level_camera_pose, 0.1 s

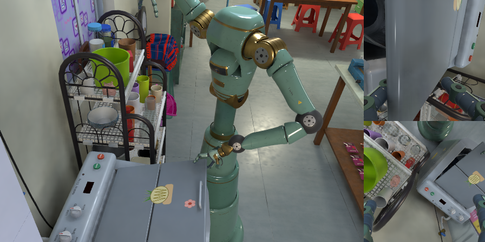R -100 355 1079, 0 100 0, 65 0 -76, 83, tips 0 -50 96, 0 49 97. L 104 848 832, -77 64 -2, -64 -77 2, 30, tips 0 21 96, 0 -20 96. Camera 1864, 3 61 79, 100 -5 0
R475589520500600500565500424083t500500500i500500500 L526712458423564498436423502030t500500500i500500500

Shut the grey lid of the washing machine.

L529722458420559497441420500015i500505499
